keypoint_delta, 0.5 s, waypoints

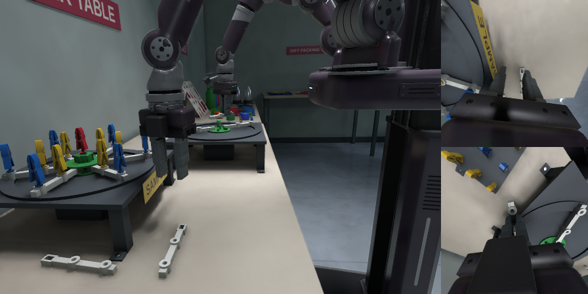R 16 152 1091, -1 100 1, 70 2 -71, 10. L -102 181 487, 0 100 0, 93 0 -36, 36. Base. Camera 291, -1 27 96, 100 3 0

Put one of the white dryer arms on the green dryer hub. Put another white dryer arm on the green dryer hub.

R490489466502501485497500512 L504555398504499510498500486 B500500500
